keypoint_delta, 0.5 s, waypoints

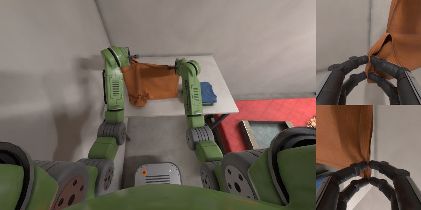R 138 515 624, -4 58 82, -3 -82 57, 1, tips 18 -8 144, 18 8 145, -18 9 145, -18 -7 144. L -189 432 608, -5 56 83, 3 83 -56, 0, tips 19 8 144, 18 -7 144, -18 -9 146, -18 7 144. Base. Head -3 58. Camera 775, 0 85 53, 100 0 0

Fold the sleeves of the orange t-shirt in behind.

R497531541500503498500511494t500518490i500474484m500472484r500526484 L497530541502512492501506498t500482490i500527484m500529482r500473484
